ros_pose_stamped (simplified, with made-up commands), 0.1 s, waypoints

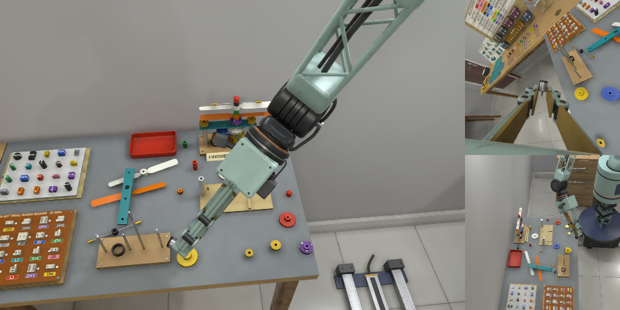R 472 -656 192, 76 2 -65, -58 -44 -69, 21. Base. Camera 600 -331 879, -37 -51 -78, -81 58 1
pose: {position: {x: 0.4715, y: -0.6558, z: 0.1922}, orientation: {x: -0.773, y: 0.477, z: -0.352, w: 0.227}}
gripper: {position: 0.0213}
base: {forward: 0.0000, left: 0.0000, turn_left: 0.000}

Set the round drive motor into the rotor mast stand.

pose: {position: {x: 0.4803, y: -0.6574, z: 0.1945}, orientation: {x: -0.745, y: 0.507, z: -0.358, w: 0.245}}
gripper: {position: 0.0000}
base: {forward: 0.0003, left: 0.0003, turn_left: 0.001}
